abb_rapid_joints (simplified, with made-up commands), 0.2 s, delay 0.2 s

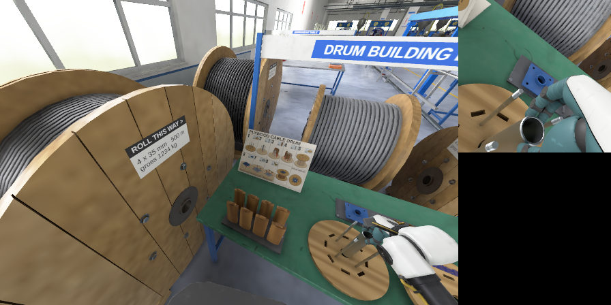R joints -11 51 115 27 -66 42, 417 -435 971, 1 1 -100, 95 -31 0, 28, tips 16 25 124, 23 69 125, 6 68 125, -10 43 56, -22 42 51. Torso joints 450. Base. Head 12 39. Camera 75 11 1564, 76 16 -63, 21 -98 0
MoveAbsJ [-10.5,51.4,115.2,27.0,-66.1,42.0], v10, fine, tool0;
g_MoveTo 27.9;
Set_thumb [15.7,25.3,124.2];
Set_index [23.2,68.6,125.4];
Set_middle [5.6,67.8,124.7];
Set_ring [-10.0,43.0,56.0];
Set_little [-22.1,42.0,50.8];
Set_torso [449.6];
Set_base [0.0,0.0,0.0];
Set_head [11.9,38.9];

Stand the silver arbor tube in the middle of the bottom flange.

MoveAbsJ [-10.2,49.9,114.5,26.2,-66.1,40.8], v30, fine, tool0;
g_MoveTo 13.0;
Set_thumb [18.9,52.5,115.1];
Set_index [21.2,52.5,120.5];
Set_middle [5.5,55.2,119.7];
Set_ring [-10.1,43.2,56.0];
Set_little [-21.7,42.1,50.7];
